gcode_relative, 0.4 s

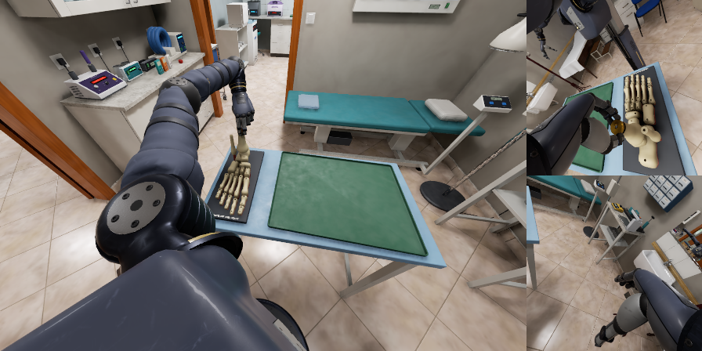R 384 -493 285, 0 0 -100, 99 -17 0, 96, tips 15 -12 123, 21 106 124, 4 106 125, -13 107 122, -28 104 102. L 423 596 189, 0 -1 -100, 40 91 -1, 21, tips 15 -29 125, 24 -65 125, 6 -64 125, -10 -42 56, -22 -42 51. Base. Head 51 48. Camera 102 61 592, 43 52 -74, 77 -63 0

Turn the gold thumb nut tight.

T2 G91 G1 X0.0 Y0.0 Z0.0 A0.0 B0.0 C0.0 S24.1
T2 M100 (thumb) -2.3 20.2 5.1
T2 M100 (index) 1.5 -11.9 2.9
T2 M100 (middle) 0.0 -9.6 3.0
T2 M100 (ring) 0.5 0.4 -0.5
